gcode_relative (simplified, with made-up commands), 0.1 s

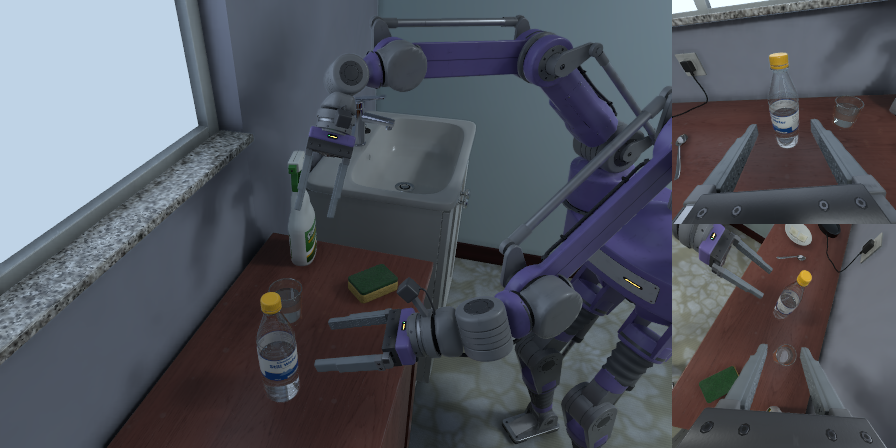R 724 -97 262, 42 39 -82, 88 -39 26, 48. L 772 106 138, 78 -52 -34, -55 -83 0, 77. Camera 939 615 728, -28 -78 -56, -94 35 -2

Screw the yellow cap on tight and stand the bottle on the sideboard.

T2 G91 G1 X-3.4 Y2.5 Z3.2
